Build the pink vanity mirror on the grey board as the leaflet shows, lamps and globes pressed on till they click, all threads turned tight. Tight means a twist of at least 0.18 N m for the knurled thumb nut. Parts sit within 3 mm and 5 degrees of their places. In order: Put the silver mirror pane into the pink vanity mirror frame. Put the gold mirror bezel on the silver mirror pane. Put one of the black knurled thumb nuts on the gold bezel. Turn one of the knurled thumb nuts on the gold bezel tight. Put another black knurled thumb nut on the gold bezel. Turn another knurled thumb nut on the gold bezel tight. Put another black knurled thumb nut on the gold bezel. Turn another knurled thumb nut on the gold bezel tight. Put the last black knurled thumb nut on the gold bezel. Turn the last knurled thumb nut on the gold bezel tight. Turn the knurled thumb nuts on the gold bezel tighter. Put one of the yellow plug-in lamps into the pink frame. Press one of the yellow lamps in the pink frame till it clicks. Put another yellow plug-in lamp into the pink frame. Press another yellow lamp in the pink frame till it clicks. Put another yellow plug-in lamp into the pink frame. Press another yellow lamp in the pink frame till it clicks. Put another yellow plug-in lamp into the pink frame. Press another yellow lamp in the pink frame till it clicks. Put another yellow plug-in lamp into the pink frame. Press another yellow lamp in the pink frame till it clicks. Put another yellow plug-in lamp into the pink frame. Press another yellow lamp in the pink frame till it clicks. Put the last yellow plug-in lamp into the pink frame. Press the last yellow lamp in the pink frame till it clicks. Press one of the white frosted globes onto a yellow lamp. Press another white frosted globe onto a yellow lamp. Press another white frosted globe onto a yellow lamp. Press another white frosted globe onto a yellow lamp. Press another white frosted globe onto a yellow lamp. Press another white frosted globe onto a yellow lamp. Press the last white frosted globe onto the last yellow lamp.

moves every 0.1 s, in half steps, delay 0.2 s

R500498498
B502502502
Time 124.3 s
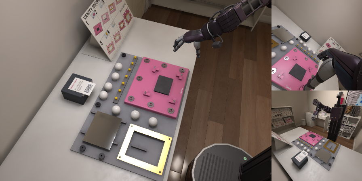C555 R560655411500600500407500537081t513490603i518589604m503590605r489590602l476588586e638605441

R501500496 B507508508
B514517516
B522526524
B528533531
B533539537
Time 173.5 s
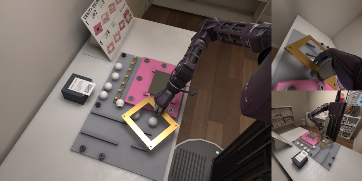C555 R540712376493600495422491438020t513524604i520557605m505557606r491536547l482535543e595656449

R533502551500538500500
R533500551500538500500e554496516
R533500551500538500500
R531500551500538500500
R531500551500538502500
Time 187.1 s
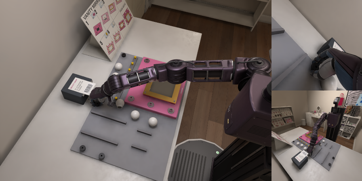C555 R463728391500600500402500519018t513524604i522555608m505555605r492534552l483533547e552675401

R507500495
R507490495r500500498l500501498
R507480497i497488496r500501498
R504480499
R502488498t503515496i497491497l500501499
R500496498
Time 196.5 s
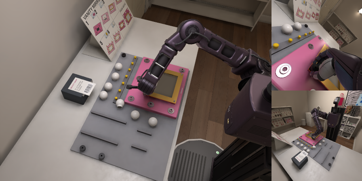C555 R522718405500600500522500597020t512521605i520554605m505554605r492535548l482535543e558631414

R501498496500460500500m500504500
R501496494498450502500m500502500
R501494496498444502500i500501500m500501500r500500503l500500501
R500496498498428500500t501500499i500501500r500499503l501499504e523488539
R500498498498408500500i500501500r500500506
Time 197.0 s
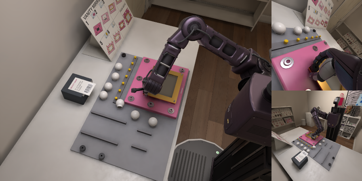C555 R522718405500600499493501600028t512518605i520558605m505559605r492534548l482534544e559629416

R500500498496398499500t501501499e543510583
R502500498496398497500t500501500r500500503e555538608
R502500498498398498500r500500502l500500501e568566618
R500498498498398500500l500500502e575576610
R500498500498396500500e577564590
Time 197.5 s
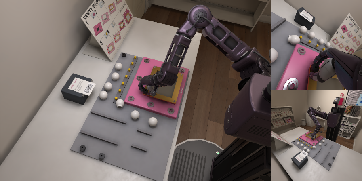C555 R522717405504600498420504560028t512519604i520559605m505559605r492534554l482533548e569630433

R500500500498398498500e559536556
R498500500498406498500l500500501
R498500498498416498500
R498498498500424498500
R498498500500430500500e500492498
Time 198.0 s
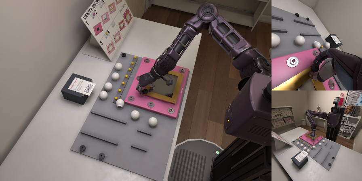C555 R523718405506600502403507475027t512519604i520559605m505559605r492534555l482533550e584641452

R498498500500436500500
R500500498500434500500
R500498498502422498500
R501498496502410498500
R501500496502402498500e467546482
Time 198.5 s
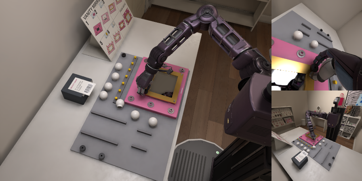C555 R522717405505600506437508423027t512519604i520559605m505559605r492534555l482532550e585643452

R503500496502398500500
R503498496502396500500
R503500496504400501500
R501500496502432500500
hold
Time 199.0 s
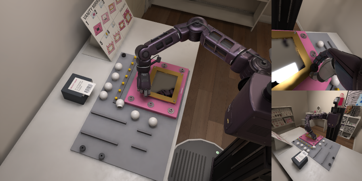C555 R522717405498600509521509403027t512519604i520559605m505559605r492534555l482532550e576655447

hold
R502500500502500500500t500504500i500496500m500496500
hold
Rt500504500i500496500m500496500
Rt500499500m500496500
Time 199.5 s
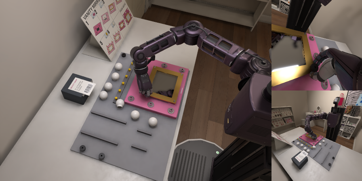C555 R522717405496600509541510409024t512521604i520557605m505557605r492534555l482532550e571657443

Rt500501500i499500500m499500500
Rt501506499i499498499m500498499
Rt501511498i499496499m500497499r500500498l500500498
Ri499495499m500496499l501500498
Rt501510498i499494499m500495499r500500497
R501498496t500510497m500495498l501501498
R501496496t500511497i500493498m500495498r499500498
R500498498r499500498l500500498
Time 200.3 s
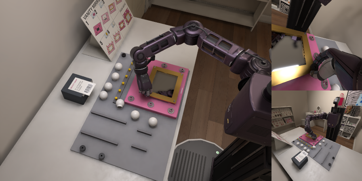C555 R522717405496599509541510409020t513523605i520556605m505555605r492534552l483533548e571657443

R500498498502504500500r500500498l500500498
R500498498502540500500t500512497r500500498
R500500498502584500500r500501498l500500498
R500498498500606502500
R500498498500610502500e545434531
R498498498500606502500t503512497m500495498r500501498l500501499e527404509
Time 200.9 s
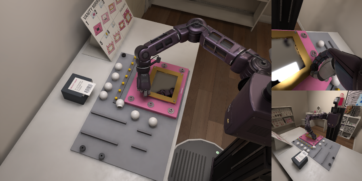C555 R522717405500599511502511401019t511523604i521555605m505555605r492534549l482533545e576656447

R498498498500600500500
R498498498498586500500e500414476
R500498498498568502500
R500498498500554500500e483434458
R500498498500548498500e493470480
